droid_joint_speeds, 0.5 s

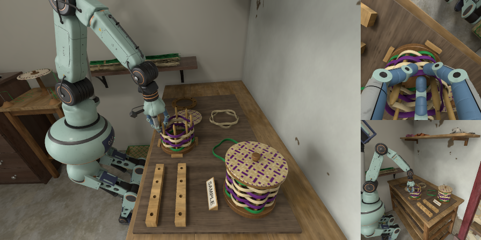R joints 21 8 122 11 38 -123, 356 -126 132, 5 3 -100, -8 100 3, 13, tips 0 -14 147, 12 6 146, -14 9 147. Torso joints 177. Base. Camera 509 -745 591, -8 82 -56, 100 3 -9

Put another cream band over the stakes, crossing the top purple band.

[0.00, -0.03, -0.01, -0.01, 0.04, 0.01, 0.89, 0.000, 0.000, 0.000, 0.000, 0.000, 0.000, 0.003, -0.002, -0.002, 0.000, 0.000, 0.000, 0.000]
